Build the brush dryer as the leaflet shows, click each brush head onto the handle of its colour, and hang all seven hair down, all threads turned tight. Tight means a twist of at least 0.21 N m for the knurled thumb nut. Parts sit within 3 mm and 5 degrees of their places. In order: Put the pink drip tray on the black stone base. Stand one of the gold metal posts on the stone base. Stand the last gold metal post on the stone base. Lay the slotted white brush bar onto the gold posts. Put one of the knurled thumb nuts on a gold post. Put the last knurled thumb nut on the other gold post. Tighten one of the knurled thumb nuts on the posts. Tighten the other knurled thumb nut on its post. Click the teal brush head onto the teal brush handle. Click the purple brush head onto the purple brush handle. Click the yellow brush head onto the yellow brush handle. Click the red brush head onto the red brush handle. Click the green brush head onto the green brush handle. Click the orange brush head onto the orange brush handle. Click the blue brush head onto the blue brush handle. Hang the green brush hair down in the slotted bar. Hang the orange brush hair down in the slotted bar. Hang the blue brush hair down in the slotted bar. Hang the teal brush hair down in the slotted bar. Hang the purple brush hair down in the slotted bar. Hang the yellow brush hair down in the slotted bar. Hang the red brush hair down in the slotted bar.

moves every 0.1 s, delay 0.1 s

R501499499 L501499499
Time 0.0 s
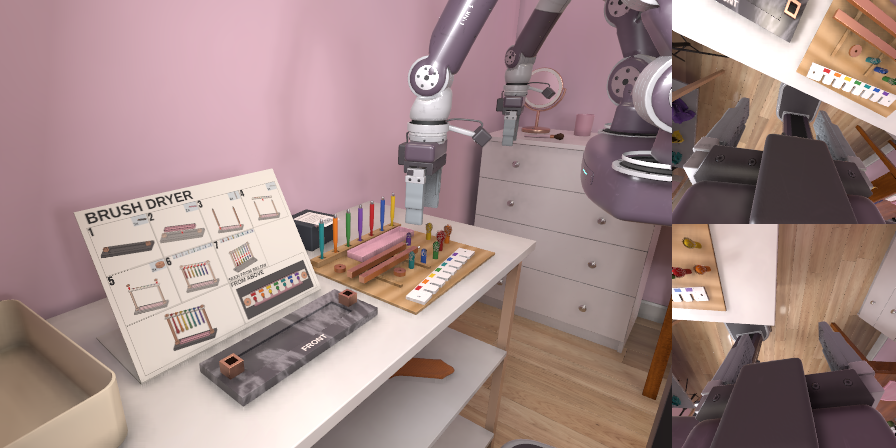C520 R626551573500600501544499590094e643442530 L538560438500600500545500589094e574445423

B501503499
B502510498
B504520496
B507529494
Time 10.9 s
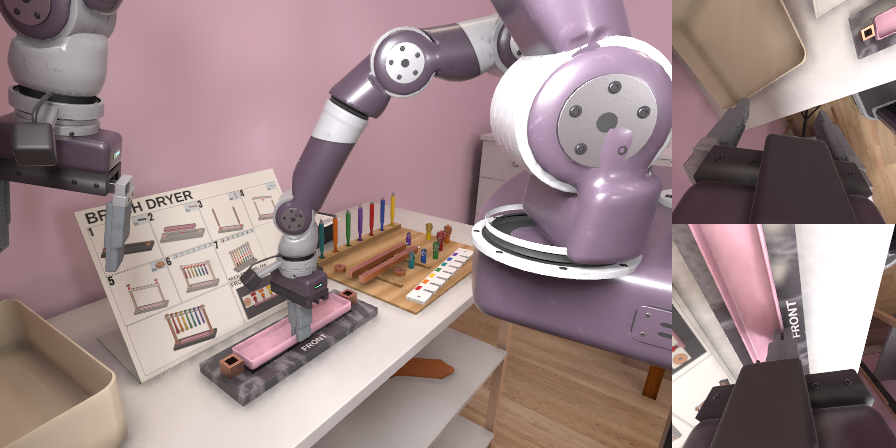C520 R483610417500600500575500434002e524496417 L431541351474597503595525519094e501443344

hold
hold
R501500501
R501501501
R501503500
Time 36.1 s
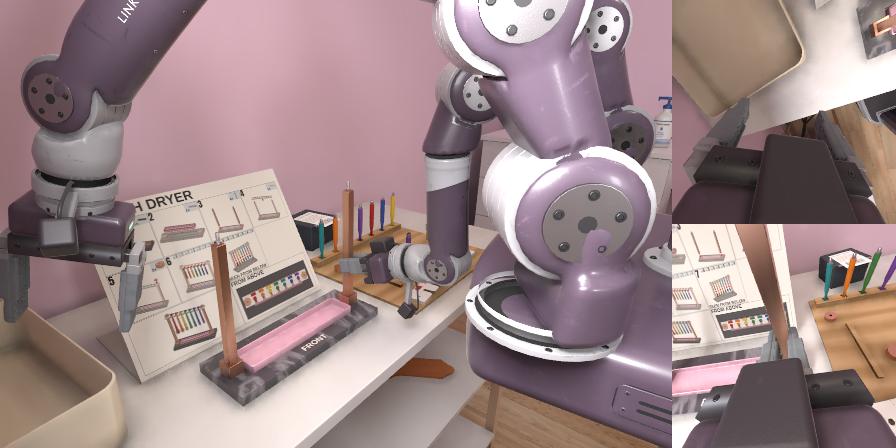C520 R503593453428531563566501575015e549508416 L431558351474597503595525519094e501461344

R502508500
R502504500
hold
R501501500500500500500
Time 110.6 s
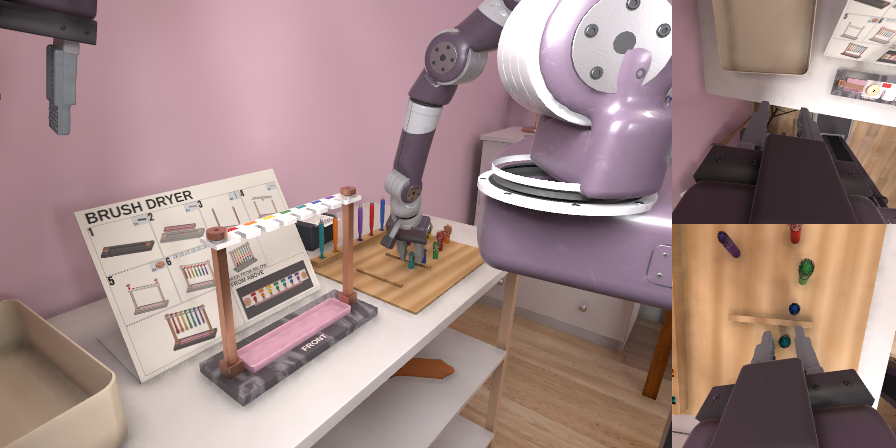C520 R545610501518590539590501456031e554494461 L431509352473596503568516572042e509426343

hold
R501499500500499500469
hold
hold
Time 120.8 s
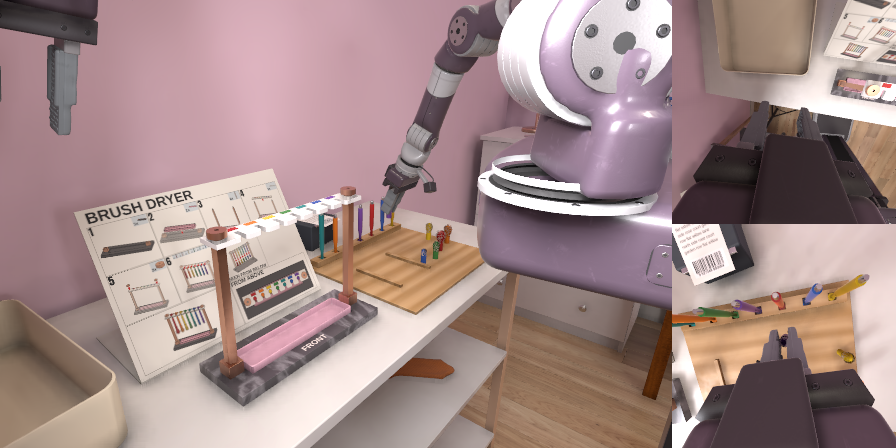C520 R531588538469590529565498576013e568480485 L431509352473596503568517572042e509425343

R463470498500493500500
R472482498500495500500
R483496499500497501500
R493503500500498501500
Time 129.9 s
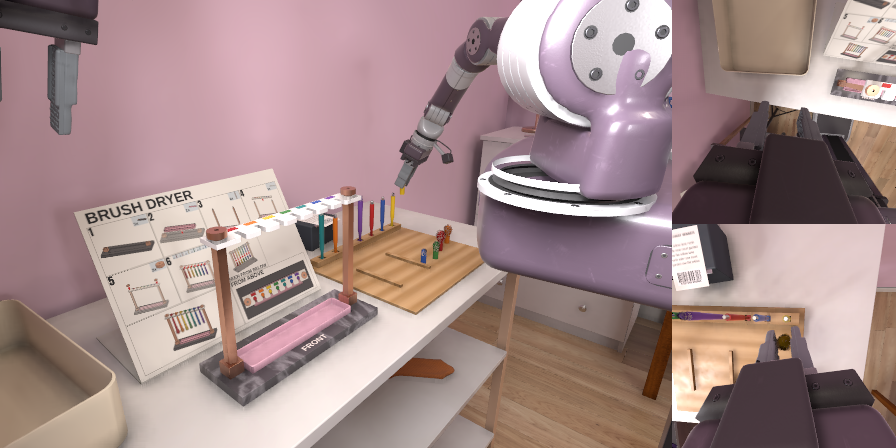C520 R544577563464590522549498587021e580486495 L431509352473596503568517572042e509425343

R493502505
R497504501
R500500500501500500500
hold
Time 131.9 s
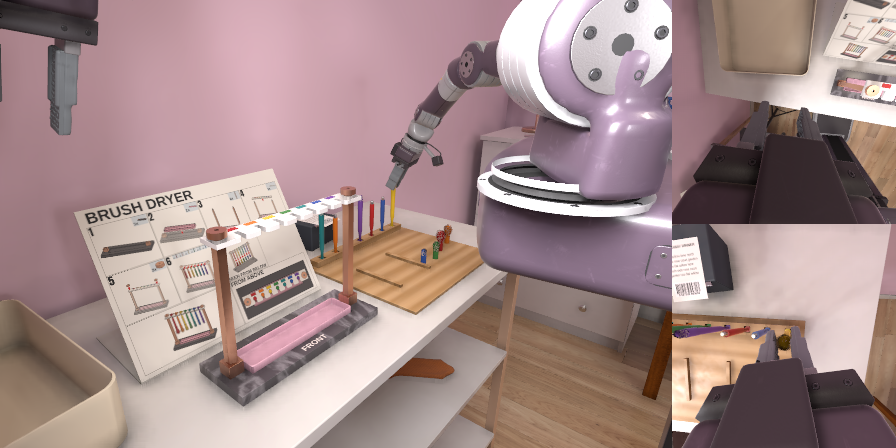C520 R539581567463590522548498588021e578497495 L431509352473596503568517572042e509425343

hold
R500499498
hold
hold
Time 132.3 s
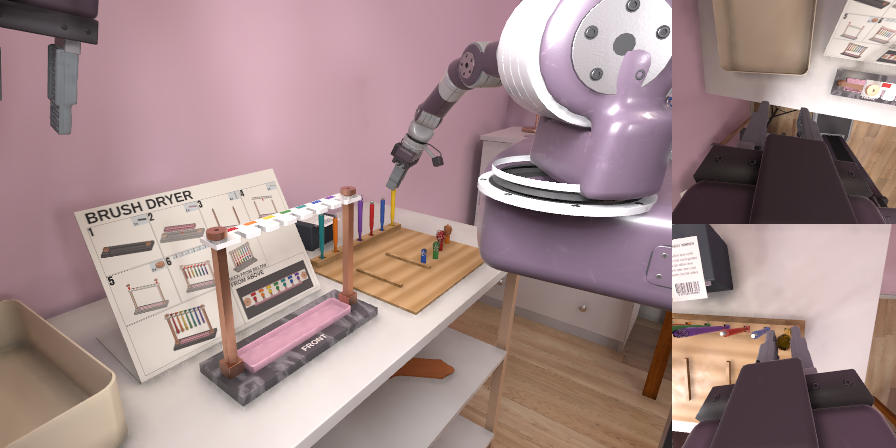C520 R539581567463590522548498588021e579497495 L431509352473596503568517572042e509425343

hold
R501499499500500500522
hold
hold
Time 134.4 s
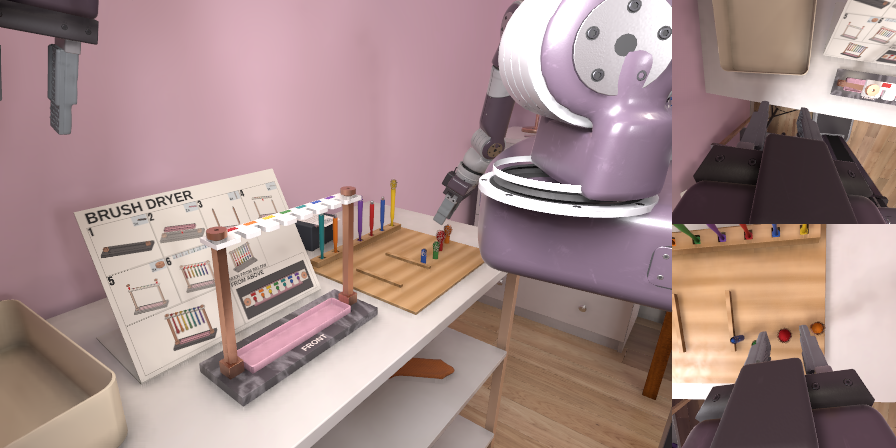C520 R570594528465590525555498583043e594480482 L431509352473596503568517572042e509425343

hold
hold
R501500499
R501501499
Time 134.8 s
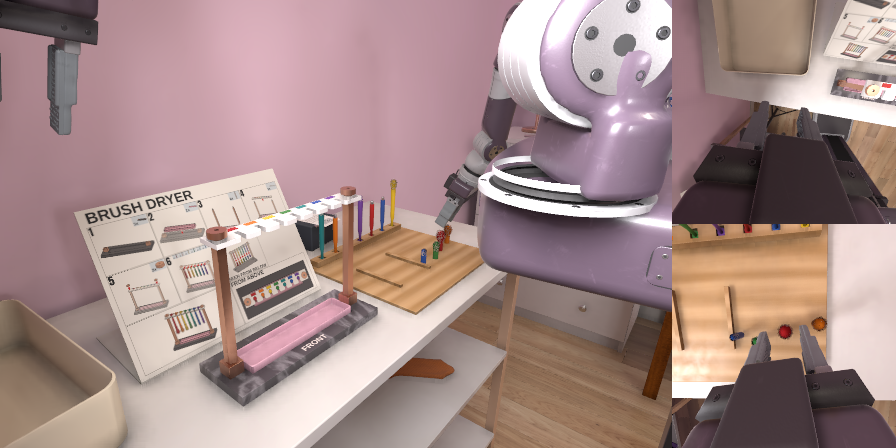C520 R571595527465590525555498583043e594481482 L431509352473596503568517572042e509425343

R500506500
R498512500500501500500
R497519501
R497523501
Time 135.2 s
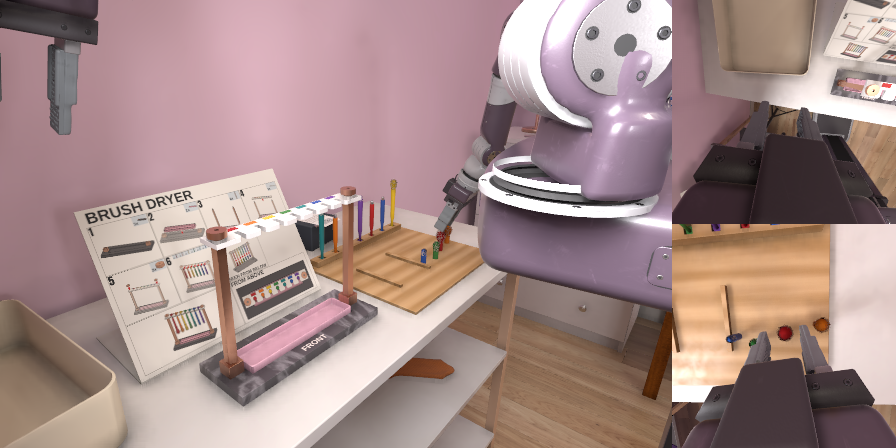C520 R570599527466591525556499583043e594484483 L431509352473596503568517572042e509425343

R498519501
R499512501
R500507500
R500505500
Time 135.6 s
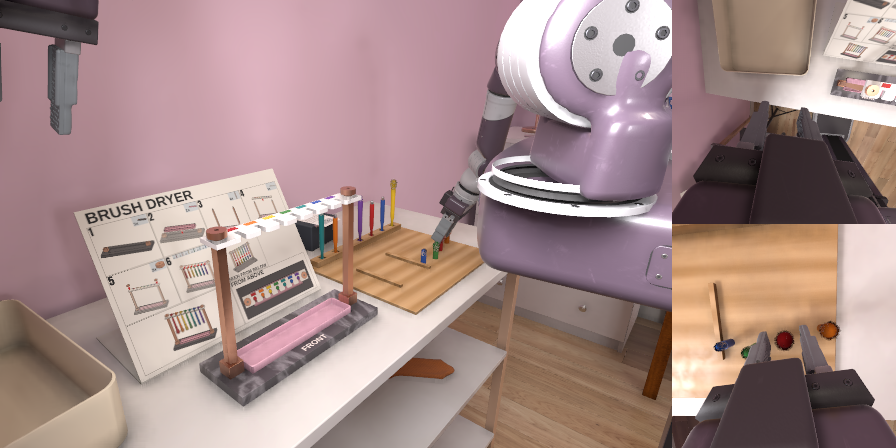C520 R569607528466591525556499583043e593492484 L431509352473596503568517572042e509425343

R500503499
R500501499
hold
hold
R501499499500500500460
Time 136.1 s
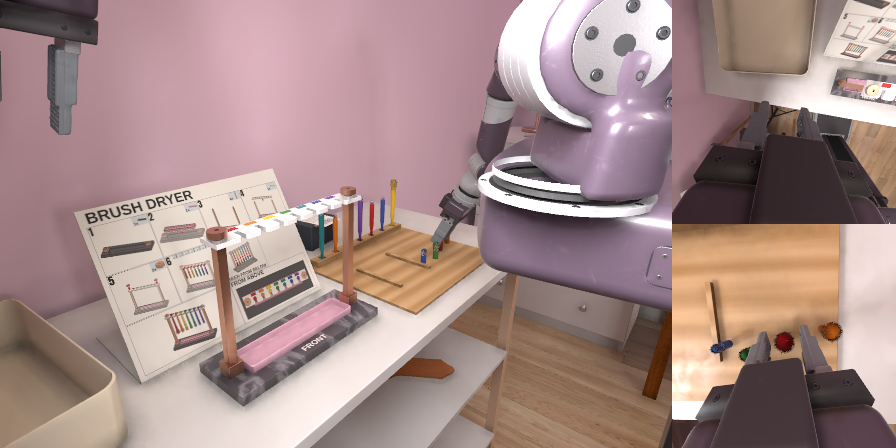C520 R569608528466591525556498583043e593494484 L431509352473596503568517572042e509425343

R501499499500500500460
R500499499500500500460
R500499499500500501490
R500497500500500501490
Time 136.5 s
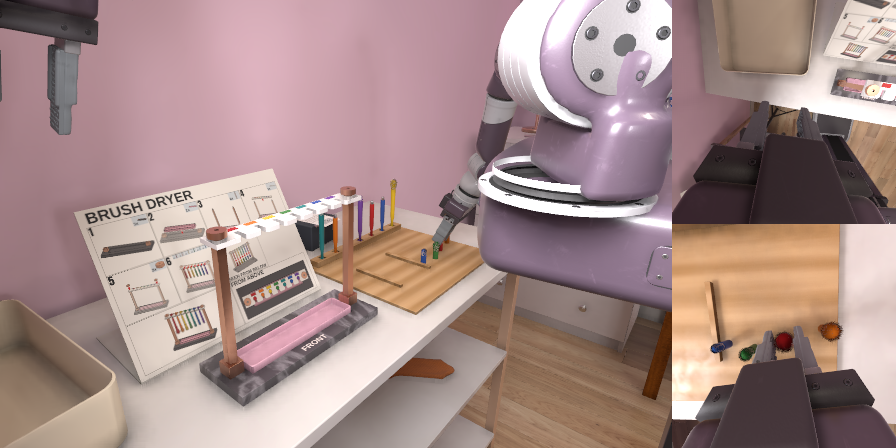C520 R569608528466591525556498583028e593494484 L431509352473596503568517572042e509425343

R499488500500500500490
R495478502
R483472506500497500500
R471468511500495500500
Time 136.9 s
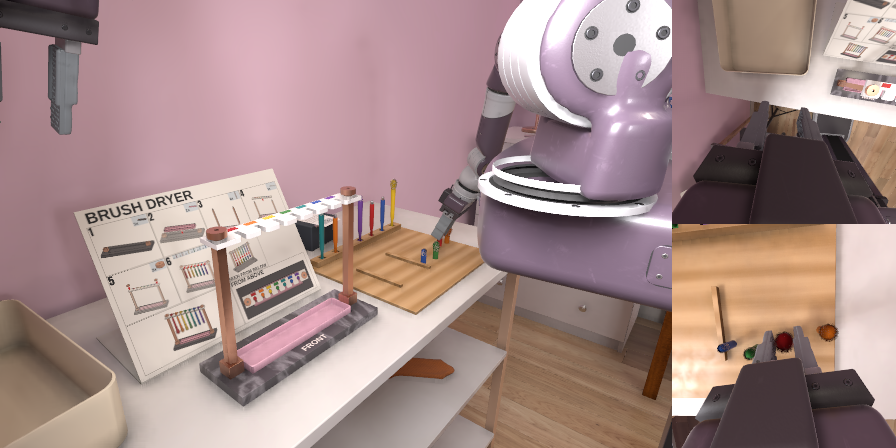C520 R568604529465590525556499583028e592489484 L431509352473596503568517572042e509425343

R463467515500494500500e477478505
R459467517500493500500
R458468517500492500500
R457470517499492501500
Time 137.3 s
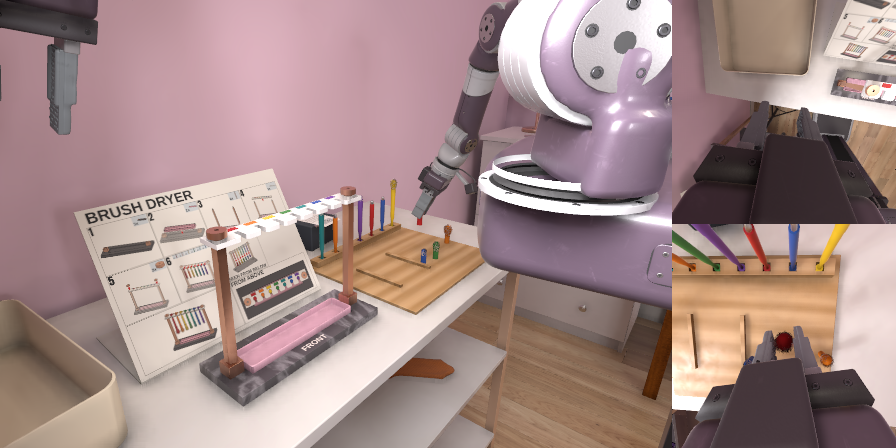C520 R552590535464590523549498587028e583479486 L431509352473596503568517572042e509425344

R457471518500493501500
R457472518500493501500
R461475516500494501500
R467481514501495500500
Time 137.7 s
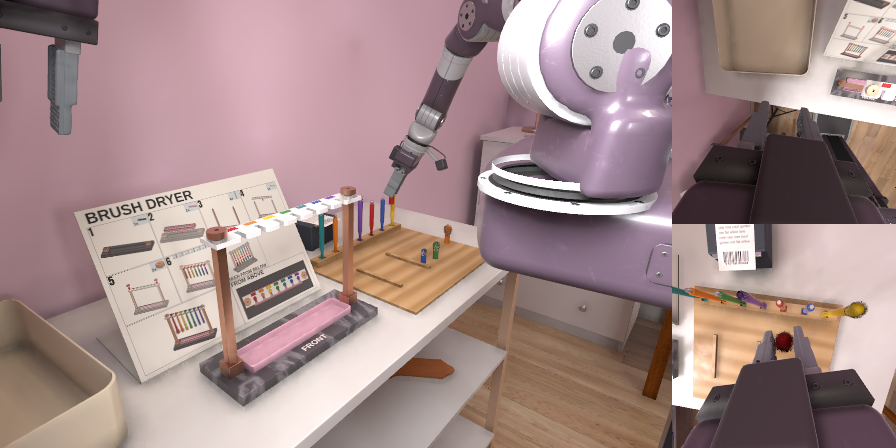C520 R531576544461590517538499593028e571475489 L431509352473596503568517572042e509425343

R478493509501496500500
R488503504
R497505501
hold
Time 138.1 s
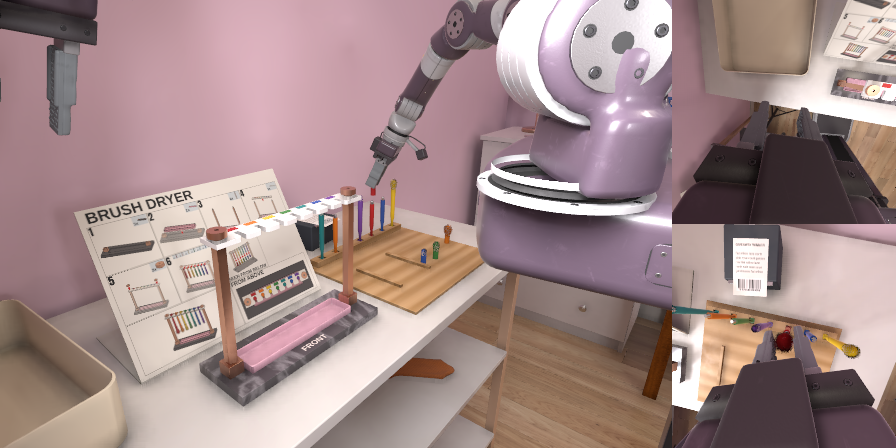C520 R522574547460591515533499594028e568479489 L431509352473596503568517572042e509425343

hold
hold
hold
hold
R500504499
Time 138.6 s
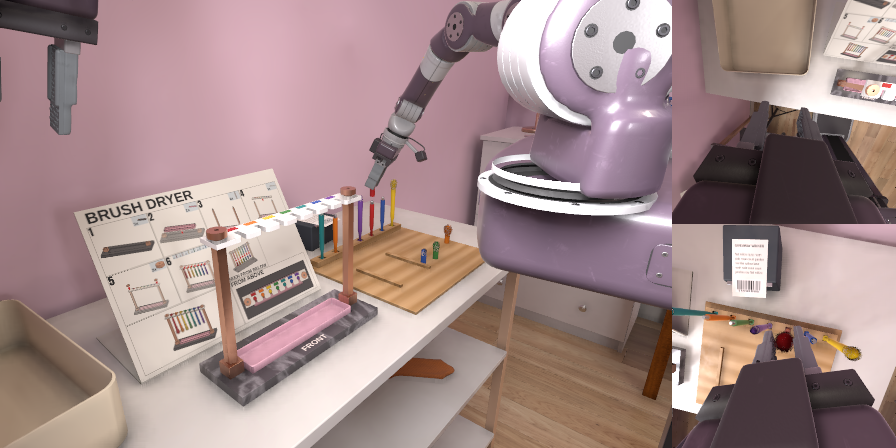C520 R522575547460590516533498594028e568479489 L431509352473596503568517572042e509425343

R500509499
R500510499
R501508500
R501506499
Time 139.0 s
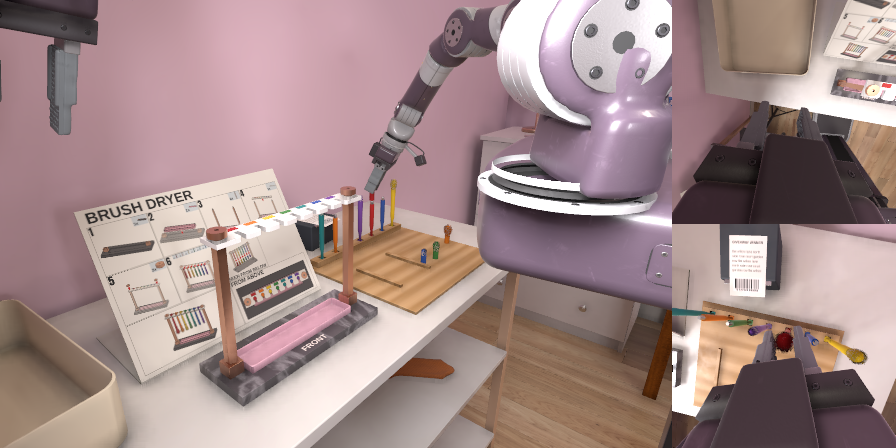C520 R522578547460590516533498594028e568482489 L431509352473596503568517572042e509425343

R501508498
R501510498
R501511498
R501511498
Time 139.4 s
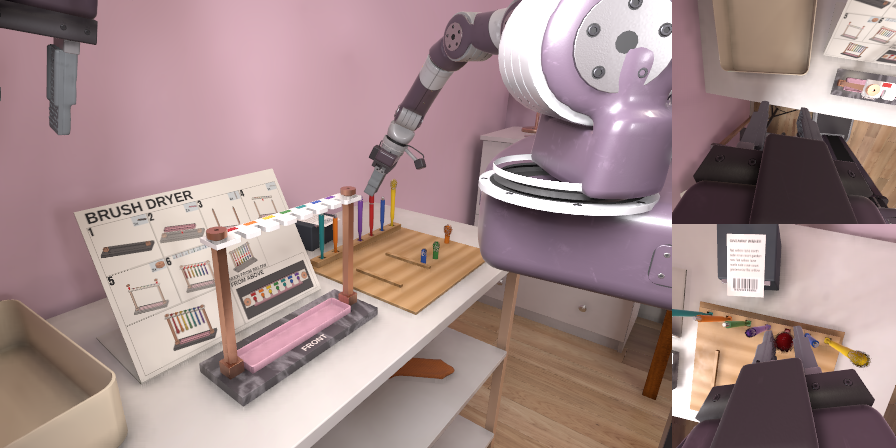C520 R522580548460590517534498594028e568484490 L431509351473596503568516572042e509425343

R501506498
R501501498
R501496498
R501497499
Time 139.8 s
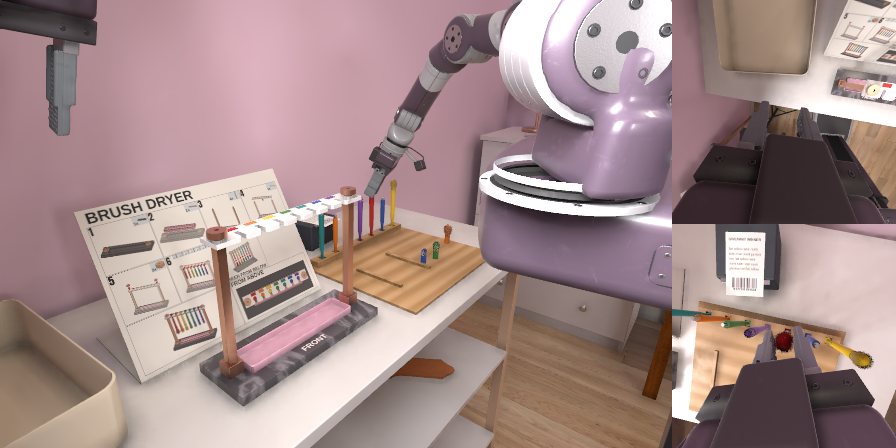C520 R522580547460590516534498594028e568485490 L431509351473596503568516572042e509425344

R501499499
hold
hold
hold
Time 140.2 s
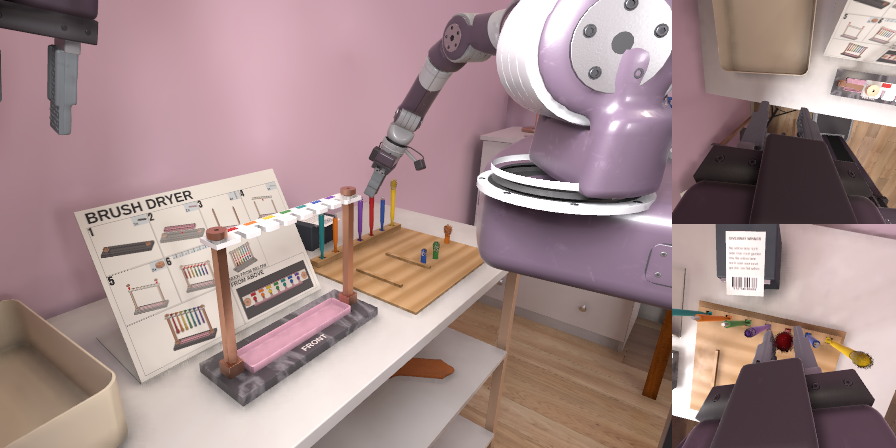C520 R522580547460590516533498594028e568484489 L431509352473596503568517572042e509425343

hold
R501499499500500500510
R501499499
hold
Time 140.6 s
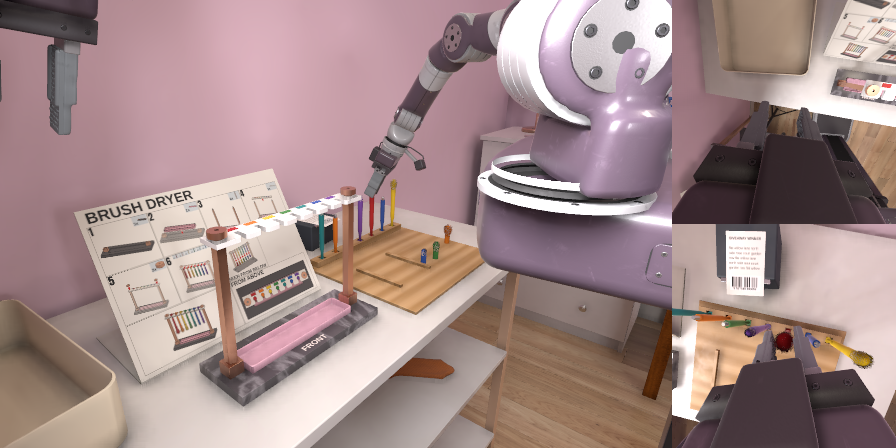C520 R522580547460590516533498594033e568484489 L431509352473596503568517572042e509425343

hold
R501497499
R503489498
R507481496
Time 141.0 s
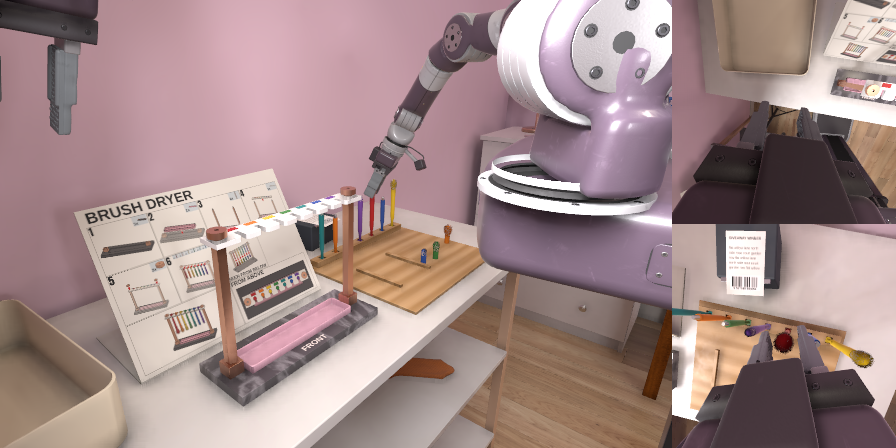C520 R522580547460590516533498594038e568484489 L431509352473596503568517572042e509425343

R516476489501504501500
R526479479502508502500
R535490470502512503500
R541505465502515503500
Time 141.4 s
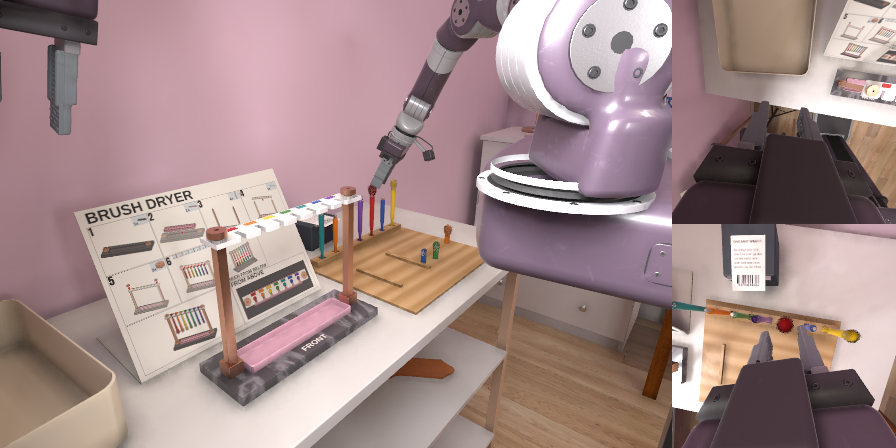C520 R529572543460589520539497592038e572471487 L431509352473596503568517572042e509425343

R543517465502515503500
R542524466502514503500
R539529467503514504500
R537532468503514504500
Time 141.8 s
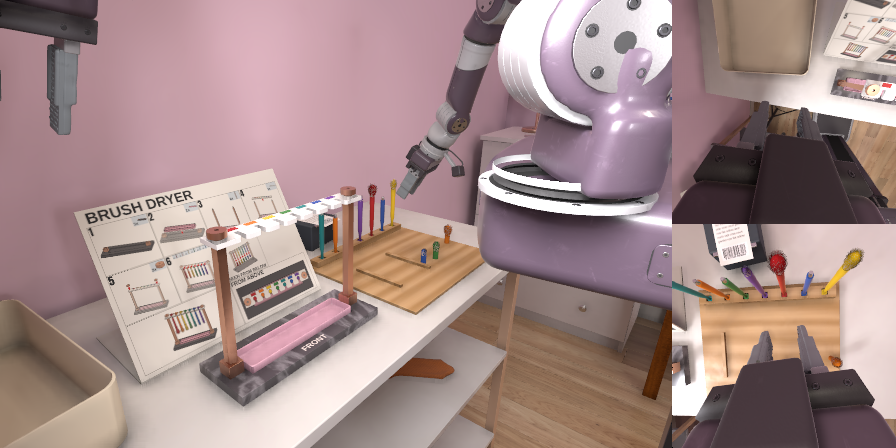C520 R546578529460586531558497581038e581469476 L431509351473596503568516572042e509425343

R531532472502511503500
R526530477501509503500
R520525483501507502500e509521493
R515521488501505501500e505514501
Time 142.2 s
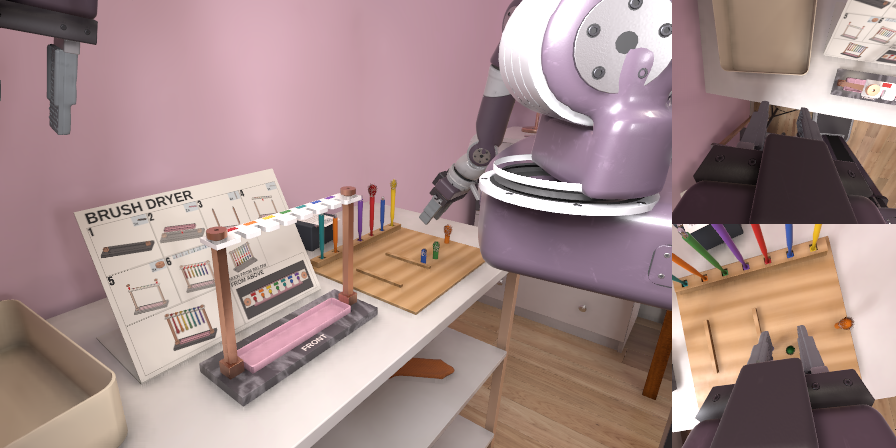C520 R560591517461583541571499570038e589481465 L431509351473596503568516572042e509425343

R510515491501504501500e503511502
R507508494
R504503496
hold
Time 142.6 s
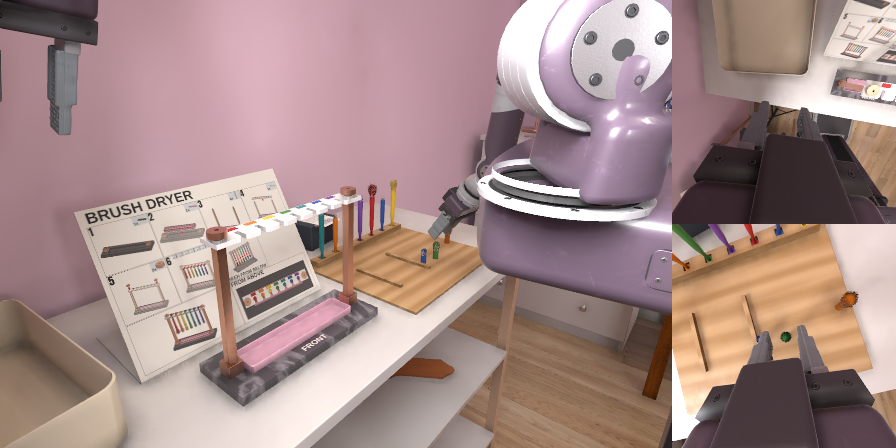C520 R564598514462581544575499566038e591486465 L431509352473596503568517572042e509426343

hold
hold
hold
R501499500
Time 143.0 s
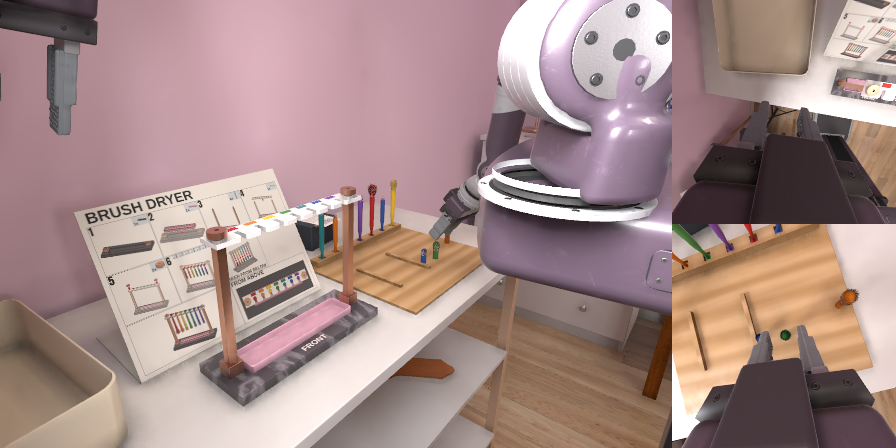C520 R564599513462582544575499566038e591486465 L431509352473596503568517572042e509426343

hold
R501500500
hold
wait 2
R500505500500500500497e498504505 Le500499500
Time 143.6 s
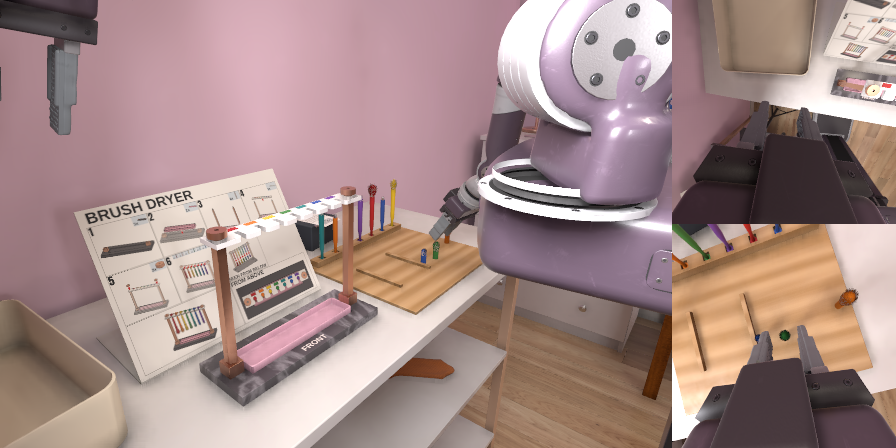C520 R564599514462582544575499566038e591487465 L431509352473596503568517572042e509426343

R499511501e497510510 Le500498500
R498516502e496514511 Le499498500
R497517503500501500500e495516510 Le499498500
R498513502e496513508
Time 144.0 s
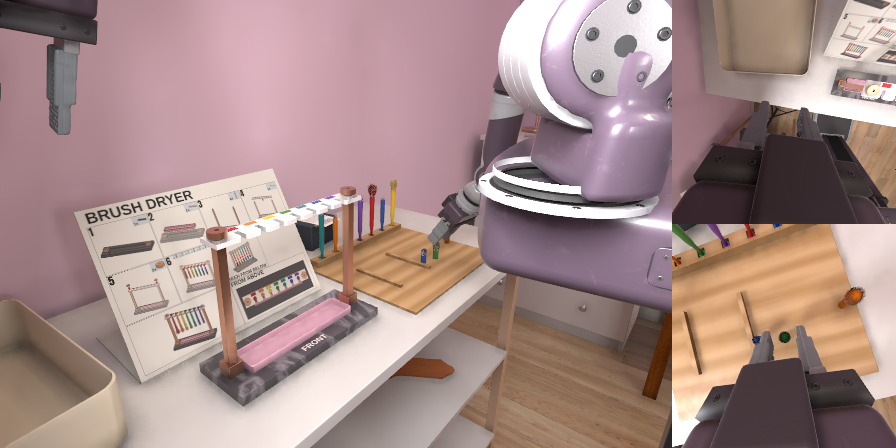C520 R563604514462582544575499566035e589492470 L431509352473596503568517572042e509425343

R499508501
R500506500
R500505500
R500503500
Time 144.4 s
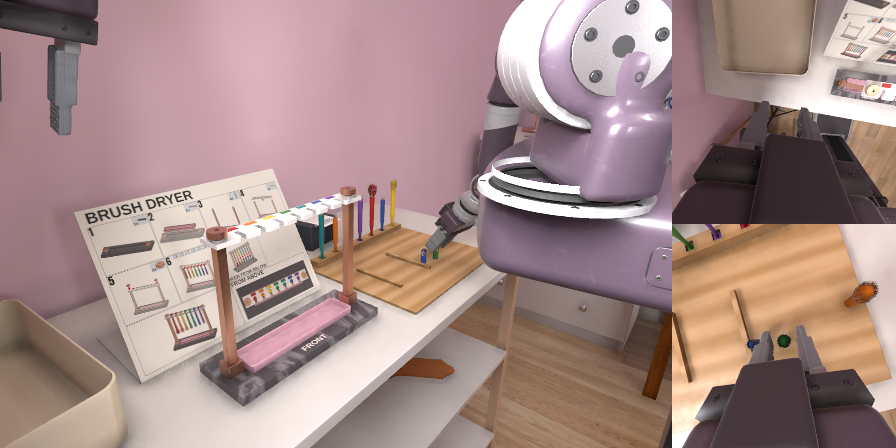C520 R563608515463582544576499565035e589495471 L431509352473596503568517572042e509425343

hold
hold
hold
R500499499501500500465
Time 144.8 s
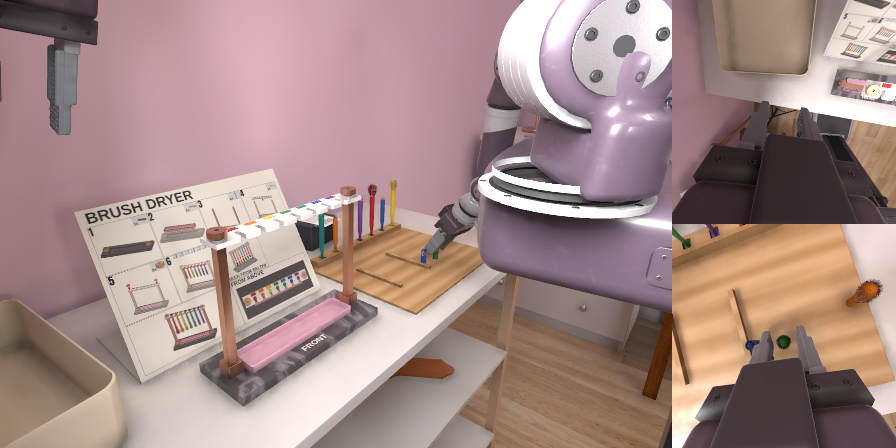C520 R563609515463582544576499565035e589496471 L431509352473596503568517572042e509425343

hold
hold
R501499500
R501497500
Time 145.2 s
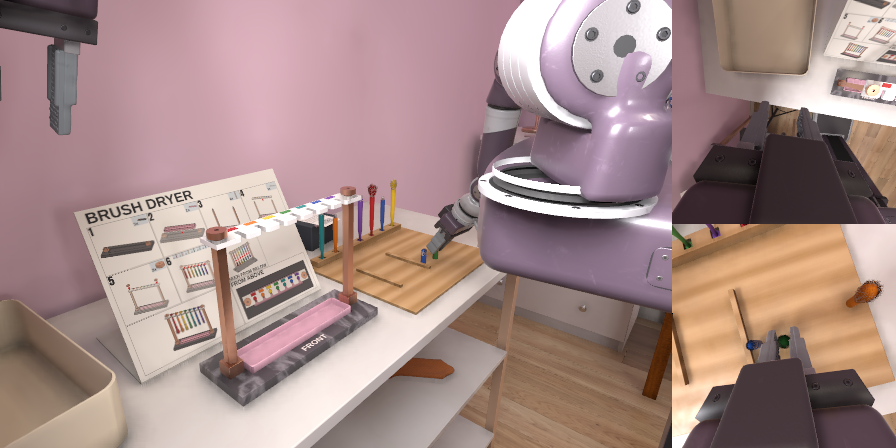C520 R562609515463581545576499566019e589496471 L431509352473596503568517572042e509425343

R498488500
R492477501
R477470504
R462468508
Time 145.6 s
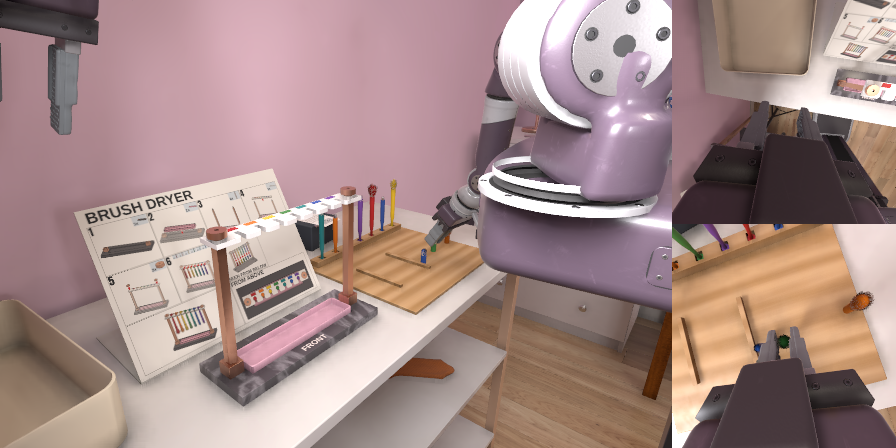C520 R558601516463581545576498565019e586488469 L431509352473596503568517572042e509425343

R453468510
R448468511
R447468511
R448469511
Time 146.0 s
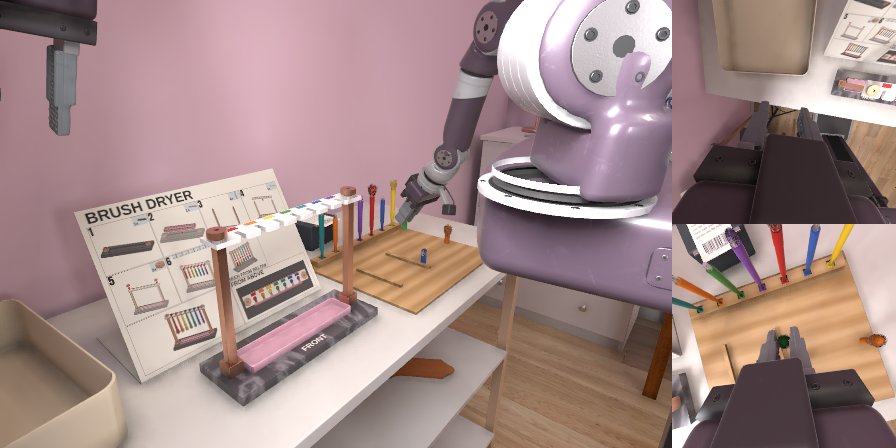C520 R538589520463581545576499565019e577482467 L431509352473596503568517572042e509425344

R448471511
R448473512
R452477510
R459482508500500501500
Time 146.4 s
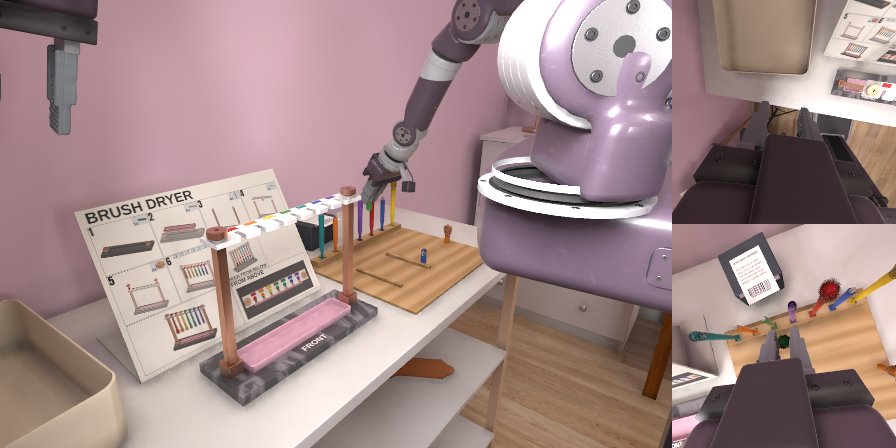C520 R516577525463581545576499565019e566477465 L431509351473596503568517572042e509425343

R473493505
R486503502
R495504501
hold
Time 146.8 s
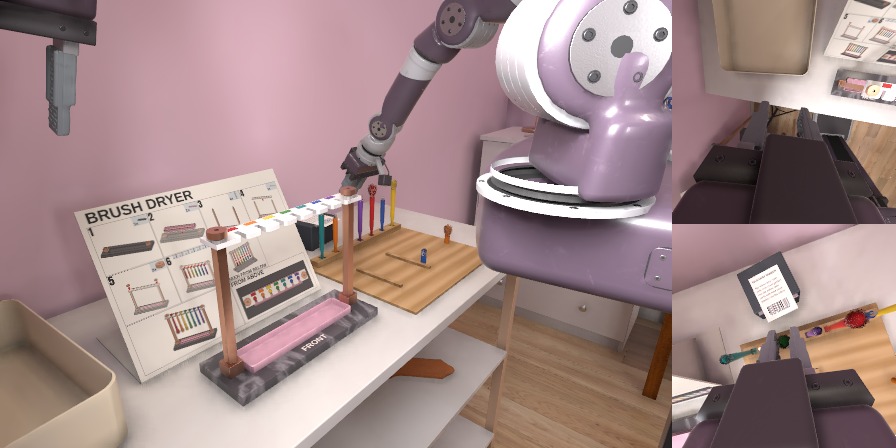C520 R505575527463581544576499565019e559479465 L431509351473596503568517572042e509425343

hold
hold
R502505500
R502511500500500499500
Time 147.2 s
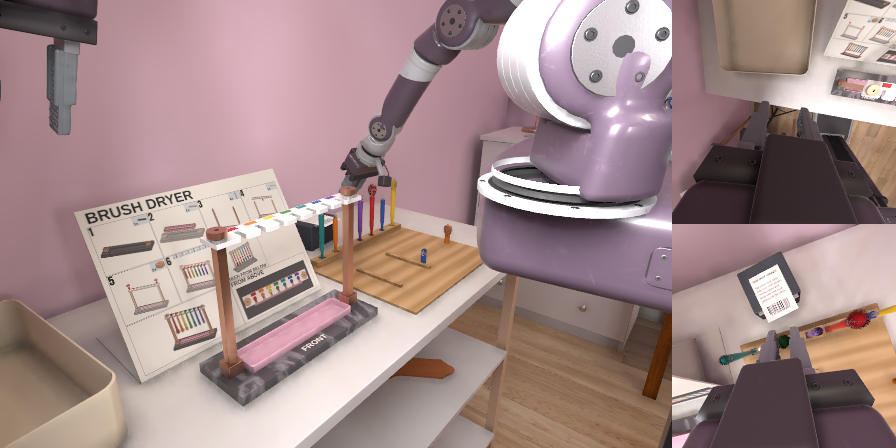C520 R505576527462581545576499565019e559479465 L431509351473596503568516572042e509425343

R501511500
R501508500
R502507500
R502509499
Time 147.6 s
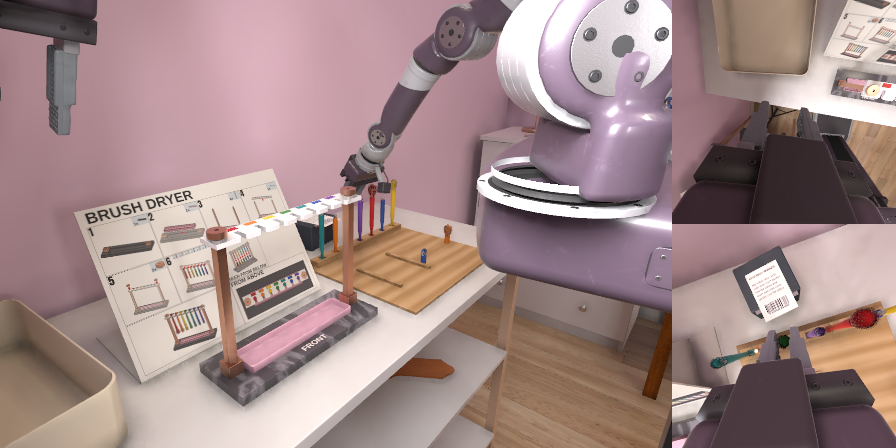C520 R505580528463581545576499565019e559484465 L431509351473596503568516572042e509425343

R502510499
R502512498
hold
hold
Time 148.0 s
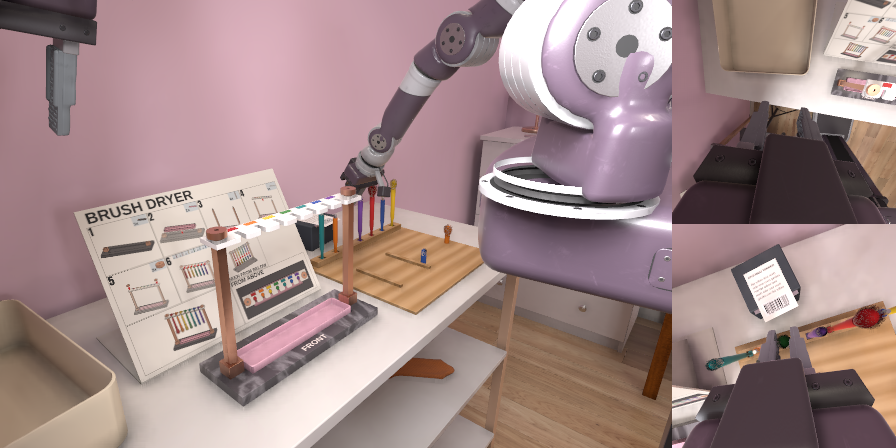C520 R505582528462581545576499565019e559487465 L431509351473596503568516572042e509425344

R503502498
R503497498
hold
R501499500
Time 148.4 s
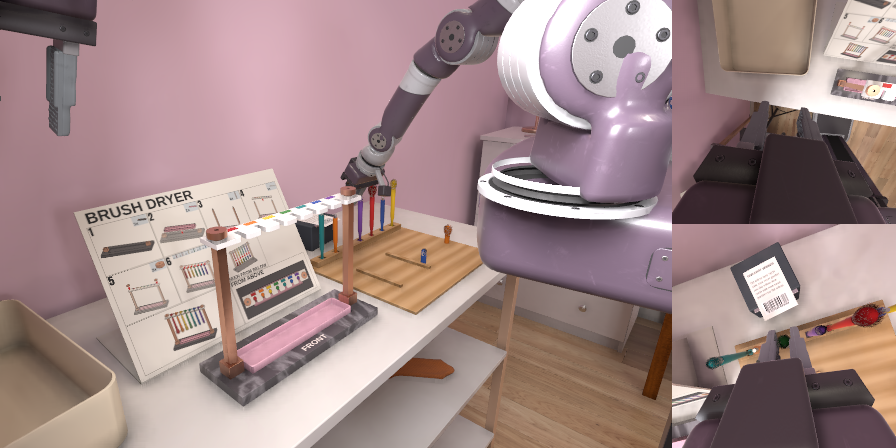C520 R505581528463582545576499565019e559485465 L431509352473596503568516572042e509425343

hold
hold
R501500499
hold
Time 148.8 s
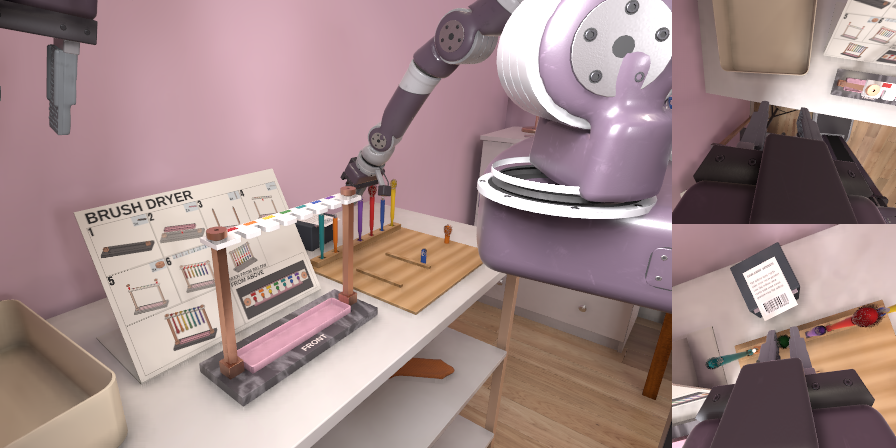C520 R505581528463581545576499565019e559485465 L431509351473596503568516572042e509425343

hold
R501500499500500500522
hold
hold
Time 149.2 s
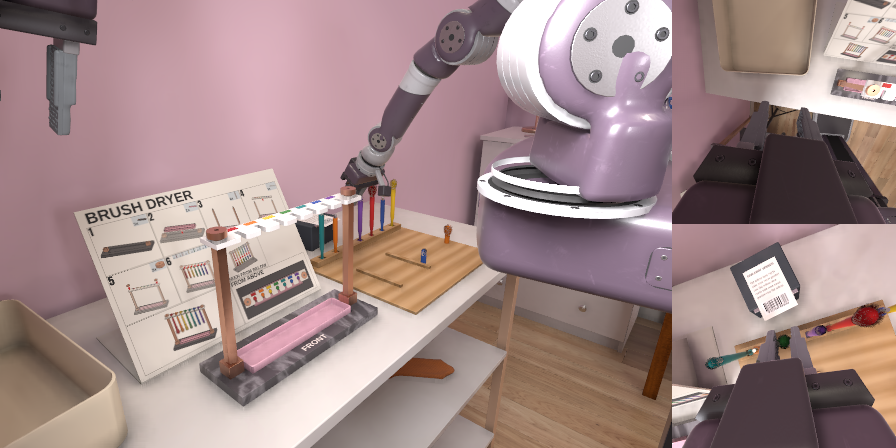C520 R505582528463582545576499565036e559486465 L431509351473596503568516572042e509425343

hold
R501497499
R503489497
R508480495
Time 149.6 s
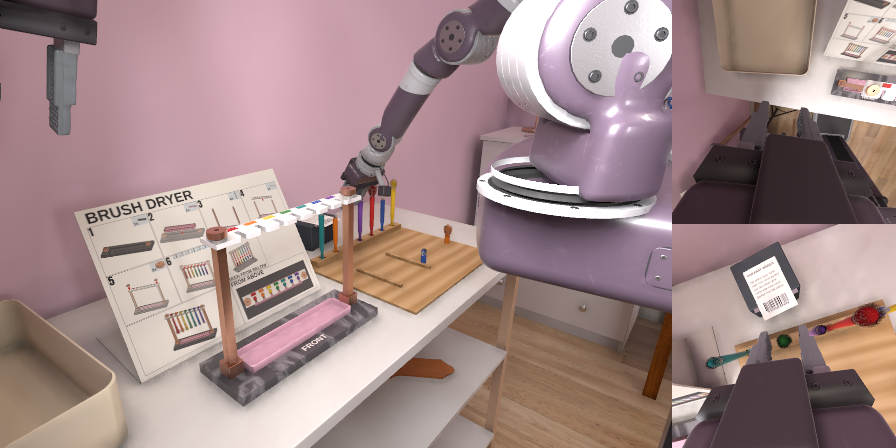C520 R505581527463582545576499565041e559485465 L431509352473596503568517572042e509425343

R522477497498503499500
R537479501497507499500
R550488506496510499500
R558499510495512498500
